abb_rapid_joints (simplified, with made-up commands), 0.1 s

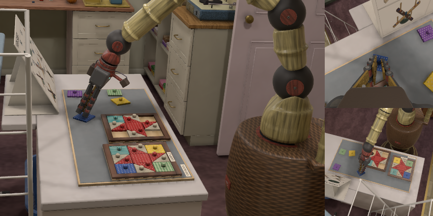R joints 14 14 34 87 -7 21 12, 692 -171 44, 37 -13 -92, -33 -94 0, 13. Torso joints 181. Camera 698 1558 795, -15 -91 -39, -99 12 8
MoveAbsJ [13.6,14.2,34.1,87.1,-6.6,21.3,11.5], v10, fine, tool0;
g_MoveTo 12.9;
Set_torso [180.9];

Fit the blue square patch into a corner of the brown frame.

MoveAbsJ [13.6,13.9,33.9,87.1,-6.5,21.7,11.4], v20, fine, tool0;
g_MoveTo 10.1;
